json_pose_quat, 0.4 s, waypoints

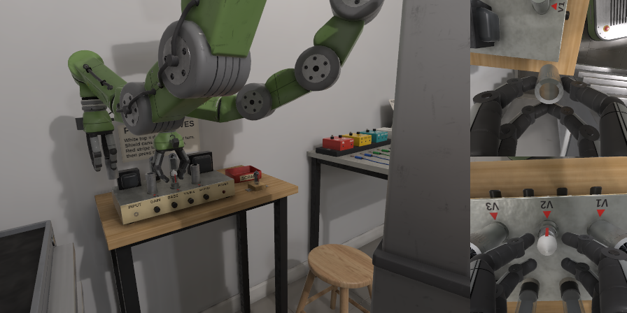R 599 -27 104, 0 0 -100, 31 95 0, 32, tips 18 -24 147, 18 24 147, -18 24 147, -18 -24 147. L 617 178 187, 0 0 -100, -97 22 0, 24, tips 19 20 146, 18 -20 146, -18 -6 146, -18 5 145. Base. Camera -137 481 366, 65 -73 -23, -75 -65 -5
{"right": {"position": [0.599, -0.027, 0.104], "rotation": [0.000, 0.158, 0.988, -0.001], "gripper": 0.032, "thumb": [0.018, -0.024, 0.147], "index": [0.018, 0.024, 0.147], "middle": [-0.018, 0.024, 0.147], "ring": [-0.018, -0.024, 0.147]}, "left": {"position": [0.617, 0.178, 0.187], "rotation": [0.002, 0.624, -0.782, 0.000], "gripper": 0.024, "thumb": [0.019, 0.020, 0.146], "index": [0.018, -0.020, 0.146], "middle": [-0.018, -0.006, 0.146], "ring": [-0.018, 0.005, 0.145]}, "base": [0.000, 0.000, 0.000]}

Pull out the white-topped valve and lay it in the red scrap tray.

{"right": {"position": [0.599, -0.028, 0.104], "gripper": 0.020, "thumb": [0.018, -0.017, 0.146], "index": [0.018, 0.019, 0.146], "middle": [-0.018, 0.016, 0.146], "ring": [-0.018, -0.016, 0.146]}, "left": {"position": [0.617, 0.178, 0.186], "gripper": 0.009, "thumb": [0.019, 0.009, 0.142], "index": [0.019, -0.004, 0.140], "middle": [-0.018, 0.008, 0.139], "ring": [-0.018, -0.010, 0.138]}}
